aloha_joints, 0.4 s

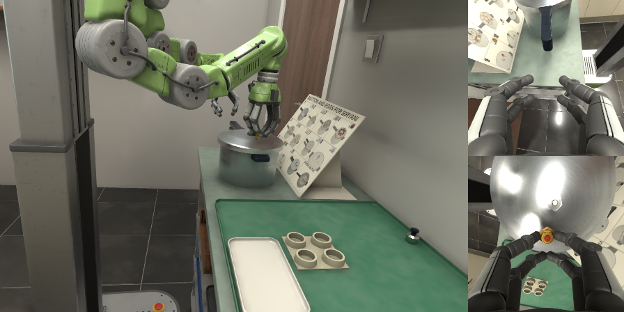R joints -32 -11 66 63 106 163 119, 434 21 178, 0 0 -100, 95 32 0, 19, tips 18 -15 147, 18 20 147, -18 7 143, -18 -6 144. L joints 55 9 66 15 107 -164 26, 403 443 152, 12 -66 -74, -99 -2 -14, 40, tips 18 28 147, 18 -28 147, -18 -28 146, -18 28 146. Torso joints 805. Base. Camera 163 -843 409, 21 92 -33, 98 -19 10
[0.953, 0.157, 1.150, 0.263, 1.865, -2.856, 0.452, 0.32, 0.018, 0.028, 0.147, 0.018, -0.028, 0.147, -0.018, -0.028, 0.146, -0.018, 0.028, 0.146, -0.554, -0.189, 1.149, 1.101, 1.852, 2.850, 2.079, 0.15, 0.018, -0.015, 0.147, 0.018, 0.020, 0.147, -0.018, 0.007, 0.143, -0.018, -0.006, 0.144, 0.805, 0.000, 0.000, 0.000]

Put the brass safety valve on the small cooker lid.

[0.953, 0.158, 1.143, 0.269, 1.863, -2.854, 0.450, 0.32, 0.018, 0.028, 0.147, 0.018, -0.028, 0.147, -0.018, -0.028, 0.146, -0.018, 0.028, 0.146, -0.562, -0.195, 1.137, 1.090, 1.949, 2.746, 2.184, 0.03, 0.018, -0.006, 0.143, 0.018, 0.007, 0.143, -0.018, 0.004, 0.142, -0.018, -0.004, 0.142, 0.806, 0.000, 0.000, 0.000]
